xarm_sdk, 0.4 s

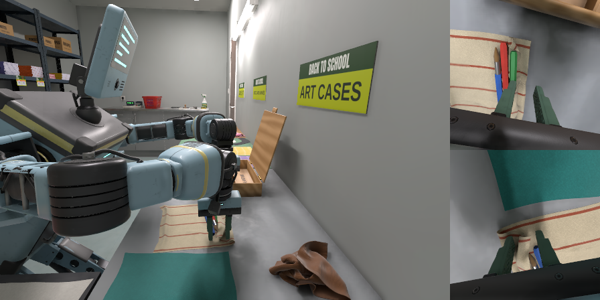R 551 -181 21, 1 6 -100, -100 -7 -1, 36. L 569 -16 77, 0 -8 -100, 100 1 0, 30. Base. Camera 524 -751 398, 7 97 -23, 100 -6 2
right.set_servo_cartesian([551.2, -180.5, 21.4, -179.1, 3.4, -86.1])
right.set_gripper_position(276)
left.set_servo_cartesian([568.8, -15.9, 77.3, 179.8, 4.7, 90.3])
left.set_gripper_position(230)
base.move(0.0, 0.0, 0.0)

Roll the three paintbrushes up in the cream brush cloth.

right.set_servo_cartesian([551.3, -180.5, 21.9, -179.1, 3.4, -85.6])
right.set_gripper_position(0)
left.set_servo_cartesian([569.2, -15.8, 77.4, 179.8, 4.7, 90.3])
base.move(0.1, 0.1, 0.0)
